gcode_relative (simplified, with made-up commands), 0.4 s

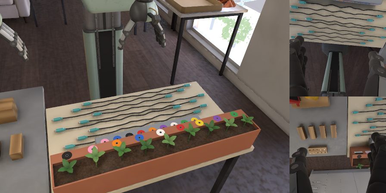R 476 -443 351, 0 0 -100, 0 100 0, 126, tips 0 -75 145, 23 74 147, 0 74 147, -23 74 147. L 485 3 340, 0 0 -100, 0 -100 0, 126, tips 0 76 145, 23 -74 147, 0 -74 147, -23 -74 147. Base. Camera 1162 -278 711, -70 32 -64, 36 93 7

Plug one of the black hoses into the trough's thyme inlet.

T1 G91 G1 X0.8 Y0.4 Z-9.7
T2 G91 G1 X0.5 Y0.6 Z-8.3
